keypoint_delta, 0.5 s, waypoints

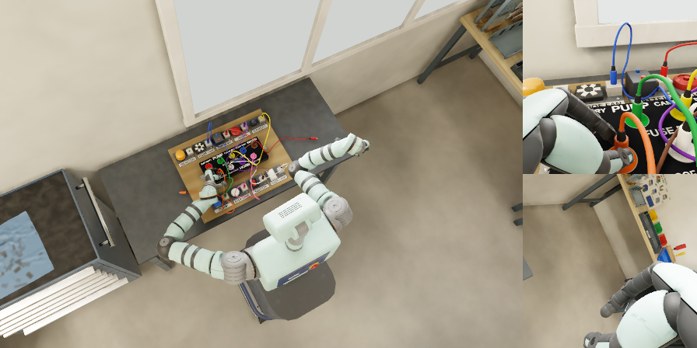R 582 1635 695, 16 97 -20, 79 0 61, 11, tips 13 23 104, 13 55 105, 5 37 62. L -77 1807 646, 51 72 46, 64 3 -77, 2, tips 16 -31 104, 14 -52 107, 6 -38 52. Base. Camera 2694, 7 94 33, 100 -7 0

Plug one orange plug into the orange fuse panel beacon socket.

R500500500503500503496500497t500500500i499501500m500500500 L499501500508499493497499506t498506501i499494499m500501505 B500501500
